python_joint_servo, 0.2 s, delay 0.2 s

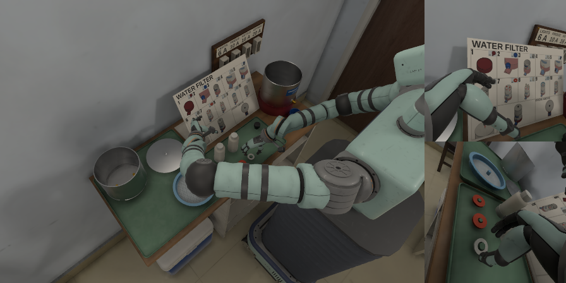R joints 36 16 -65 90 40 -64 42, 376 69 850, 0 -1 -100, 63 77 0, 41, tips 13 12 105, 18 66 105, 4 66 105. L joints 74 61 -109 86 64 20 82, 545 186 997, 2 -82 -57, -100 -2 0, 81, tips 13 11 103, 18 -90 104, 3 -90 106. Torso joints 371. Base. Camera 37 614 1870, 41 -37 -83, -66 -75 0
right.servo_j([0.636, 0.279, -1.135, 1.569, 0.704, -1.115, 0.739])
right.gripper.move(0.041)
right.move_thumb(0.013, 0.012, 0.105)
right.move_index(0.018, 0.066, 0.105)
right.move_middle(0.004, 0.066, 0.105)
left.servo_j([1.287, 1.070, -1.900, 1.498, 1.115, 0.343, 1.439])
left.gripper.move(0.081)
left.move_thumb(0.013, 0.011, 0.103)
left.move_index(0.018, -0.090, 0.104)
left.move_middle(0.003, -0.090, 0.106)
torso.move(0.371)
base.move(0.000, 0.000, 0.000)

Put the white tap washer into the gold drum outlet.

right.servo_j([0.617, 0.252, -1.158, 1.470, 0.652, -1.012, 0.695])
right.gripper.move(0.042)
right.move_thumb(0.013, 0.012, 0.104)
right.move_middle(0.004, 0.067, 0.105)
left.move_thumb(0.012, 0.011, 0.103)
left.move_index(0.017, -0.090, 0.104)
